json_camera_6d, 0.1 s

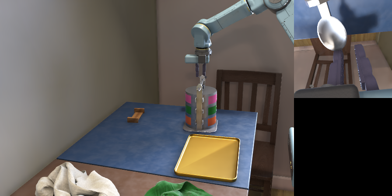R 252 -108 1468, 5 95 32, -97 -3 24, 17. Camera 566, -4 -95 -32
{"arm": {"position": [0.252, -0.108, 1.468], "rotation": [-0.235, 0.317, -0.919, -0.971, -0.033, 0.237], "gripper": 0.017}}

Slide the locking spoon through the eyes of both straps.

{"arm": {"position": [0.253, -0.121, 1.470], "rotation": [-0.235, 0.317, -0.919, -0.971, -0.033, 0.237], "gripper": 0.017}}
